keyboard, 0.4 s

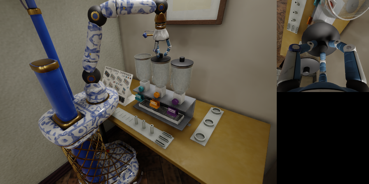R 118 250 849, 3 99 12, 67 -11 73, 36, tips 0 -26 147, 22 13 146, -23 13 147. Base. Camera 716, -4 52 85, 100 8 0

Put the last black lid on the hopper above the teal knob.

> a3 r24 w11 z8 thumb 0 -3 0 index 2 1 0 middle -1 1 0
